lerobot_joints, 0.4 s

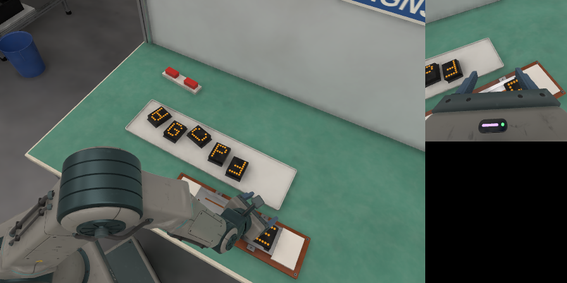R joints 27 33 2 124 135 33 19, 604 -159 97, 78 7 -62, 9 -100 0, 86. Torso joints 497. Base. Camera 293 -304 900, 34 43 -84, 82 -57 4
{"j1.pos": 26.9, "j2.pos": 33.1, "j3.pos": 1.8, "j4.pos": 124.3, "j5.pos": 134.9, "j6.pos": 33.1, "j7.pos": 19.3, "grip.pos": 78, "t1.pos": 496.9, "forward.pos": 0.0, "left.pos": 0.0, "turn_left.pos": 0.0}

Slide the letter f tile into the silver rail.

{"j1.pos": 9.9, "j2.pos": 31.6, "j3.pos": -7.4, "j4.pos": 127.1, "j5.pos": 161.3, "j6.pos": 31.4, "j7.pos": 13.4, "grip.pos": 78, "t1.pos": 496.3, "forward.pos": -0.1, "left.pos": 0.0, "turn_left.pos": 0.0}
